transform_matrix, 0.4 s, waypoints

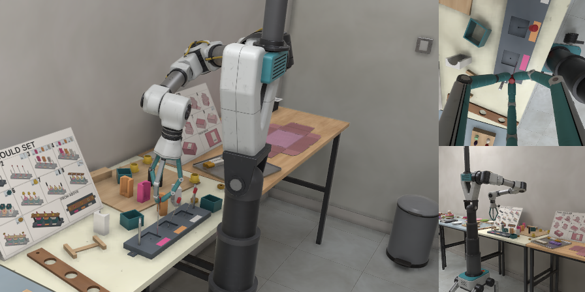R 284 -68 961, 11 5 -99, -92 39 -9, 7, tips 0 -9 198, 8 5 199, -10 6 199. Base. Camera -387 1265 1705, 32 -88 -35, -92 -38 9
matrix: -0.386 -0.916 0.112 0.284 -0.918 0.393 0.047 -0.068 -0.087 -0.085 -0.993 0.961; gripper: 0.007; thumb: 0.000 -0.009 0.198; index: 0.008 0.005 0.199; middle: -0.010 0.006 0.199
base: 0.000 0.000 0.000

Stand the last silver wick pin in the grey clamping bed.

matrix: -0.385 -0.916 0.113 0.306 -0.919 0.392 0.049 -0.071 -0.089 -0.085 -0.992 0.945; gripper: 0.000; thumb: 0.000 0.003 0.194; index: -0.007 -0.003 0.192; middle: 0.006 -0.003 0.192
